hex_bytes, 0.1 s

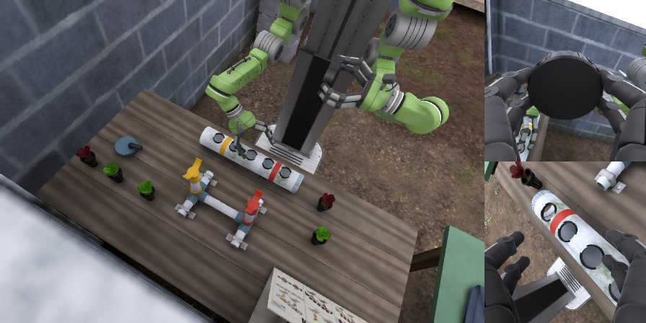R 124 855 548, 56 76 -34, -83 50 -25, 100, tips 19 -58 147, 18 58 147, -18 58 147, -18 -57 147. L 281 516 558, -88 1 47, 45 -26 85, 75, tips 19 46 146, 18 -45 147, -18 -45 147, -18 45 146. Base. Camera 1825, 7 87 49, 100 -8 0

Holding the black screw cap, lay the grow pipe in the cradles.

7CB7F380B7677B67503528008008008008008008008008008008008008088017FF80080080085E800800800800800800800800800800800800800800800
